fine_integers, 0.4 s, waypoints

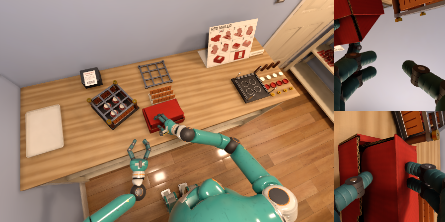R 548 67 113, 65 41 -64, 69 4 72, 42, tips 0 -31 145, 12 27 146, -12 30 146. L 454 202 160, 96 -28 -6, 29 92 27, 33, tips 0 26 145, 12 -24 147, -12 -25 147. Base. Camera 266 184 974, 36 -20 -91, -33 -94 8
54838,6700,11257,16396,20423,11589,4219,0,-3079,14511,1152,2735,14621,-1151,2965,14619,45372,20180,16038,4475,15726,-126,3318,0,2575,14524,1152,-2447,14652,-1151,-2460,14664,0,0,0

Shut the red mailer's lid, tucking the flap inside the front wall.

53180,6751,10369,19539,22272,9043,5108,0,-3658,14571,1151,3110,14629,-1151,3397,14662,48050,21432,17323,54,16676,-2462,3924,0,2866,14524,1151,-2735,14652,-1152,-2749,14663,0,-3,0
